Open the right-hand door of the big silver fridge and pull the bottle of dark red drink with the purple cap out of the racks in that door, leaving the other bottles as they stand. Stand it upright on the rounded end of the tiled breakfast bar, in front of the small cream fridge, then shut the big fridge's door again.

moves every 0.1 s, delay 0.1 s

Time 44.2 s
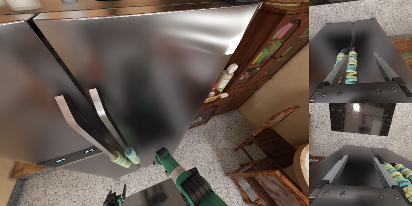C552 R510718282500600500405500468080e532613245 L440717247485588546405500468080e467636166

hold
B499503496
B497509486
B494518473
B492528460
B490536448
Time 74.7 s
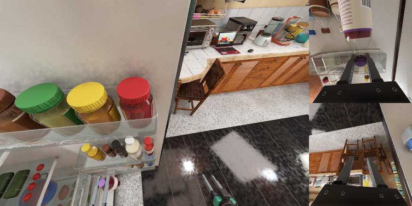C552 R572678260500570572401490510042e538625167 L437656259496506600400501496031e479634154

L543452500500523501500
L544447502501523501500
L544445502501522501500
L542446501502520500500
L539448500502518500500
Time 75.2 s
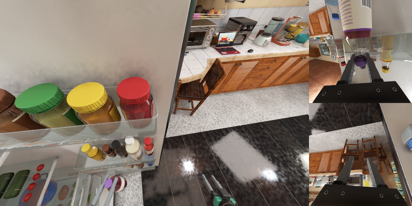C552 R572678260500570572401490510042e538625167 L455637259528507596404501528031e478635155

L535452500502517500500
L531457499502515500500
L527462499502513500500
L524467499501512500500
L519472499501510500500
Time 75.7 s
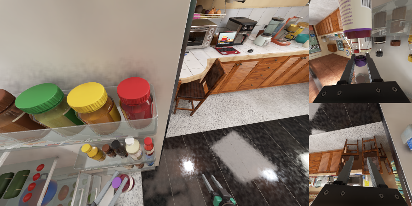C552 R572678260500570572401490510042e538625167 L469617258550506587413501550031e472636160

L515477499501508500500
L510483499501506501500
hold
L502495500
hold
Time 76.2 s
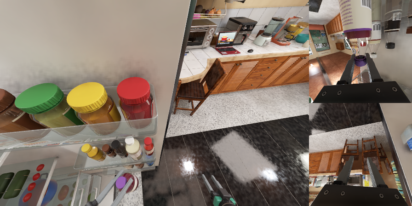C552 R572678260500570572401490510042e538625167 L475609258559506580419500559031e468636166

hold
hold
B498497501
B494489502
B489477503
L502500500500500499500 B483465505
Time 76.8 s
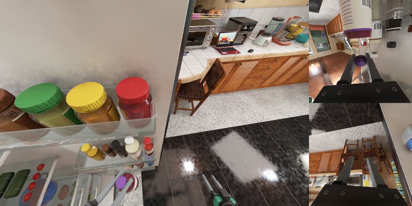C552 R572678260500570572401490510042e538625166 L475608258560506580420500560031e468637166

B479456506
B475449507
B473445508
B472443509
B473444509
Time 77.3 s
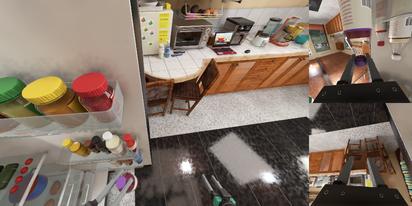C552 R572678260500570572401490510042e541625166 L475608258560506580420500560031e471637166

B475448508
B478455506
B482464505
B488474504
B494486502
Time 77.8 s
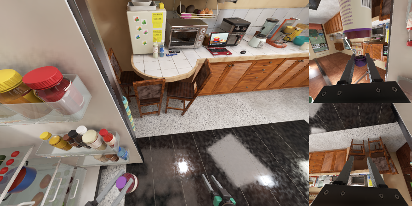C552 R573678260500570572401490510042e540625166 L476608258559505580420501560031e469636166

B500495500
B506496499
B512489498
B517481497
B523475495
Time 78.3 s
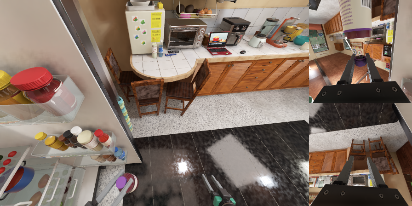C552 R572678260500570572401490510042e538625167 L475608257560506580420500560031e468636166

B529469494
B534464494
B538460493
B541456492
B544453491
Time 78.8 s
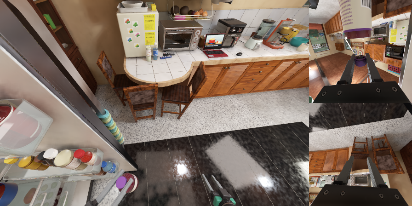C552 R572678260500570572401490510042e538625167 L475608257560506580420500560031e467636166

B546451491
B548450491
B548449491
B548449491
B548449491
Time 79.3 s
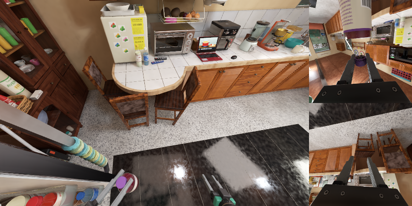C552 R572678260500570572401490510042e540625170 L475608258560506580420500560031e469636170

L500499500 B546451491
B543454491
B540458492
B537462493
B532466494
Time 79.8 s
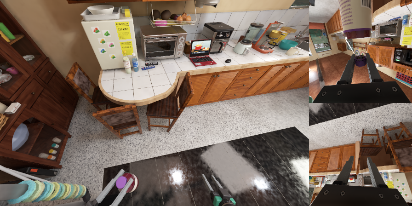C552 R572678260500570572401490510042e538625167 L476608258560505580420500560031e467636166

B527472495
B521477496
B516483497
B510490498
B505496499
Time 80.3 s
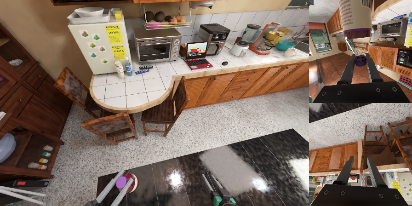C551 R572678260500570572401490510042e538625167 L476608258560505580420500560031e468637167

B505500501
B512502503
B522503504
B532503505
B540504507
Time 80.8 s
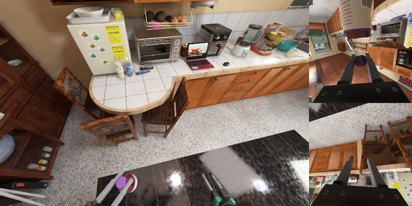C552 R572678260500570572401490510042e538625167 L476608257559506580420501560031e467636166

B547505509
B553506510
B559507511
B563507512
B566508513
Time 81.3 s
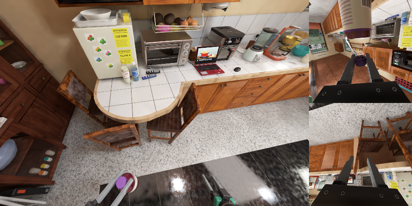C552 R572678260500570572401490510042e538625167 L476608257560506580420501560031e467636166

B568508513
B570508513
B570508513
B568508513
B564508513
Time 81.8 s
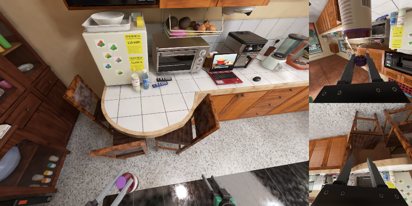C552 R572678260500570572401490510042e538625167 L476608258560506580420500560031e467637166

B560508512
B556507510
B550505509
B543504508
B535504507
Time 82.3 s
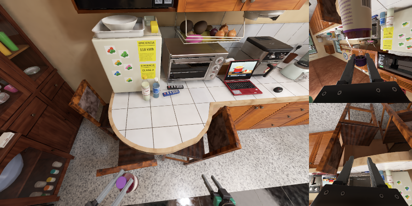C551 R572678260500570572401490510042e538625166 L475608258560506580420500560031e468637166

B526503505
B517502503
B508501502
hold
hold
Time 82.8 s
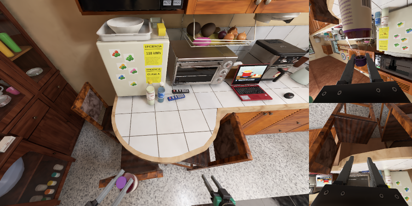C551 R572678260500570572401490510042e538625166 L476608258560505580420500560031e467637166

hold
hold
hold
L502497508
L503495518
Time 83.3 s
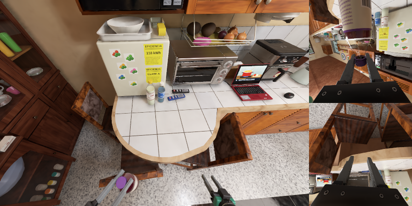C552 R572678260500570572401490510042e538625167 L476608258560506580420500560031e467636166

L505493529
L506492538
L508491547500501501500
L510491554500501500500
L511492560
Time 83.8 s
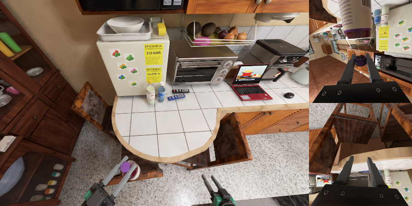C552 R572678260500570572401490510042e538625167 L478606270560505580420500560031e462636175

L512493563
L513496564500499500500
L514498565
L515501564
L516503564498498501500
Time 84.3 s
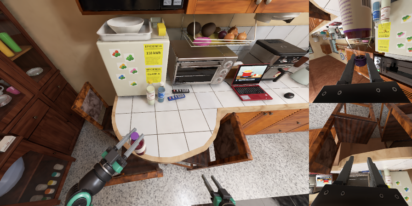C552 R572678260500570572401490510042e538625167 L484604297561504579421500561031e459630196

L517507563
L518511562498497501500
L518518559499495501500
L517524555499493501500
L514533546499490500500
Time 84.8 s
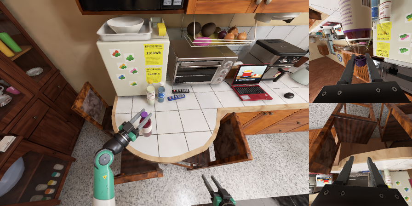C552 R572678260500570572401490510042e538625167 L491607321559504580420500559031e461620215

L510539536499488500500
L504541522498487500500
L501538512498489501500
L499531505498493501500
L498524503
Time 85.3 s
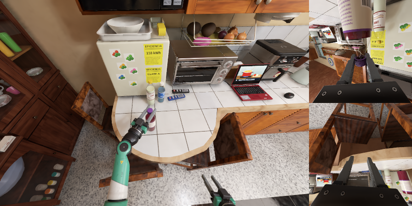C552 R572678260500570572401490510042e538625167 L496621337547504588412500547031e467614222

L499518502
L499513501
L499509501
L500506501
L500503501
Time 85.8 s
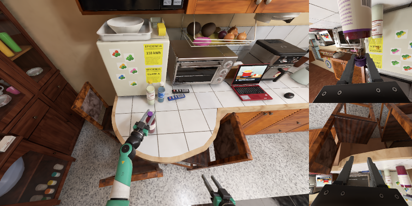C552 R572678260500570572401490510042e538625167 L496631338543505590410500543031e467612223

hold
hold
hold
hold
L500501500
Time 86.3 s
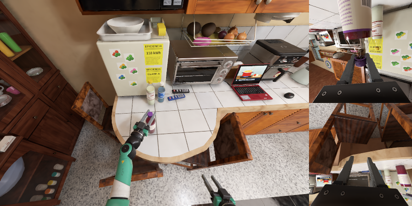C552 R572678260500570572401490510042e538625167 L496632338543505590410500543031e467612224

L500502501
L500499500
hold
hold
hold
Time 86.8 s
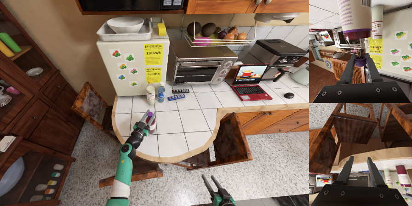C552 R572678260500570572401490510042e538625167 L496632338543505590410500543031e467612223

hold
hold
L500500500500500500525
hold
hold
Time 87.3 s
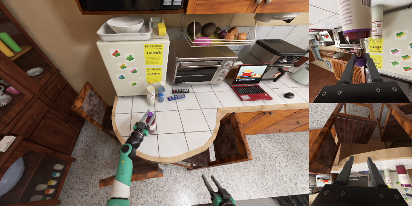C552 R572678260500570572401490510042e538625167 L496632338543505590410500543031e467612223

hold
L500501499
L499500496
L496498490
L492495482
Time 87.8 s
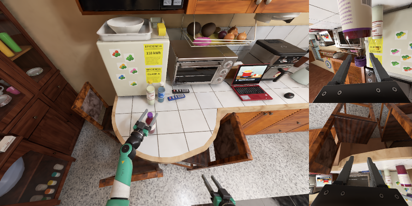C552 R572678260500570572401490510042e538625167 L496632338543506590410500543056e467612223

L488493475
L486491470
L484490467
L485490466
L485491469
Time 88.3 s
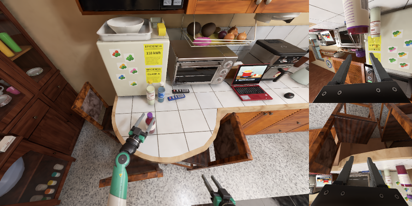C552 R572678260500570572401490510042e538625167 L491629329543506590410500543056e465623211

L490493477
hold
hold
hold
L500500500
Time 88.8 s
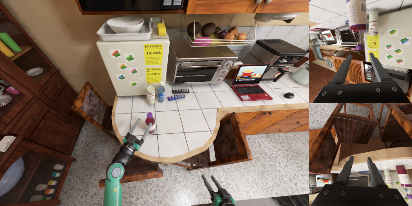C552 R572678260500570572401490510042e538625167 L487626319543506590410500543056e464628202

hold
L496500499501499499460
L486499497502496499460
L472498493503493498460
L457499488504489498500
L444500483505485497460
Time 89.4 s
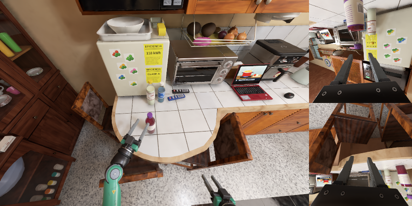C552 R572678260500570572401490510042e538625167 L483626318539504592408500540042e463629200

L433502478506481497473
L426503472506478497500
L421505466506476498500
L420507462505475498500
L421508458504474499500
